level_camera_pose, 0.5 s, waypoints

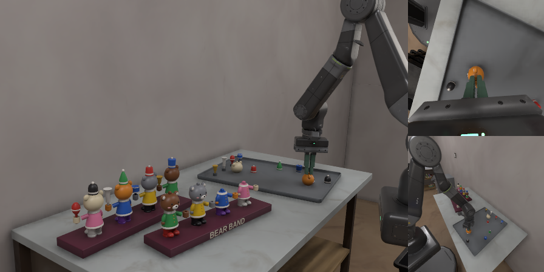R 384 401 1335, 0 100 0, -100 0 7, 5. Base. Camera 458, 0 21 98, 100 -2 0
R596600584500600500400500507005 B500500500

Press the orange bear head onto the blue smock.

R589592577500600500401500513000
